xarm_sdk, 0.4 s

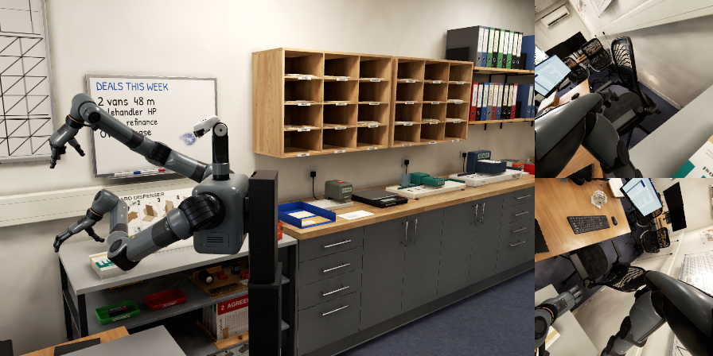R 640 6 1391, 19 -48 -86, 68 69 -24, 70, tips 17 -13 122, 29 104 124, 6 44 75, -13 40 66. L 641 -36 1028, 7 -11 -99, -84 -54 0, 96, tips 17 37 107, 32 -130 106, 6 -131 108, -21 -131 104. Base. Camera -264 1488 1614, 9 -98 -19, -100 -10 0
right.set_servo_cartesian([639.8, 6.4, 1390.9, -164.2, 27.1, 142.9])
right.set_gripper_position(621)
right.move_thumb(16.9, -12.8, 121.9)
right.move_index(28.8, 103.7, 124.3)
right.move_middle(5.6, 44.2, 74.6)
right.move_ring(-13.1, 40.3, 66.4)
left.set_servo_cartesian([641.1, -35.6, 1028.3, 179.9, -7.7, -57.5])
left.set_gripper_position(850)
left.move_thumb(16.6, 36.7, 106.5)
left.move_index(31.8, -130.1, 106.4)
left.move_middle(5.6, -131.1, 107.5)
left.move_ring(-20.5, -130.9, 104.0)
base.move(0.0, 0.0, 0.0)

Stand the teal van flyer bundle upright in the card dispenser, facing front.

right.set_servo_cartesian([639.2, 7.0, 1391.5, -164.2, 27.2, 142.9])
right.move_thumb(17.3, -12.8, 122.4)
right.move_index(29.1, 105.6, 124.2)
right.move_middle(5.6, 43.9, 75.0)
right.move_ring(-13.2, 39.7, 66.9)
left.set_servo_cartesian([640.6, -34.8, 1028.1, 179.9, -7.8, -57.5])
left.move_thumb(16.7, 36.9, 106.3)
left.move_index(31.7, -129.7, 106.3)
left.move_middle(5.6, -131.2, 107.4)
left.move_ring(-20.8, -131.0, 103.9)
base.move(0.5, -0.1, -10.1)
